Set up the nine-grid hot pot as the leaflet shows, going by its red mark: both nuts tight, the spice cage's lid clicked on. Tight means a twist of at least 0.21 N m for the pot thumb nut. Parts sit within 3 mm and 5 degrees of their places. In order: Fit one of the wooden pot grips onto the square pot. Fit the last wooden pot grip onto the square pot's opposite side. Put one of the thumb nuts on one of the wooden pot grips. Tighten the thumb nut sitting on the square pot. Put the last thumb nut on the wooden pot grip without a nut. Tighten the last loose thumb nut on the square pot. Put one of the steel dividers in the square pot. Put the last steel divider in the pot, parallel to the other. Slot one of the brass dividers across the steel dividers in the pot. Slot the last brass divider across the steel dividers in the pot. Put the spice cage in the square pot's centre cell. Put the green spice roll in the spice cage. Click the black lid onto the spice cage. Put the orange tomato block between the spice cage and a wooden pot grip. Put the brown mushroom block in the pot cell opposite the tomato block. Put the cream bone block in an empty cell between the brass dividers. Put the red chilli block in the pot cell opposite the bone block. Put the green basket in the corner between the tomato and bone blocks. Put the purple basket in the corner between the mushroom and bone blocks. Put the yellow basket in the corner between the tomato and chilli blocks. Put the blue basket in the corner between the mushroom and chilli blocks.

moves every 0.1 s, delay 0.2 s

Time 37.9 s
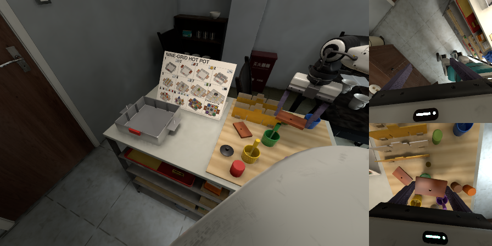C545 R598603361501600501577500436099e623535290 L398522235500600500582500557128e400484166 E466545

R449501491
R449501491
R450501491
R450500492
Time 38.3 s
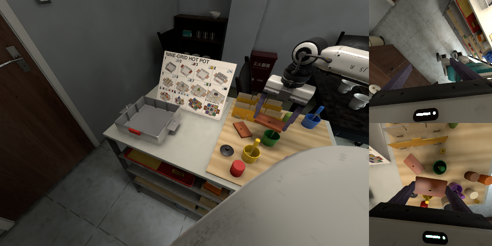C545 R575603357500600500577500436099e620535297 L398522235500600500582500557128e400484166 E466545

R450500492
R450501491
R450501491
R450502492
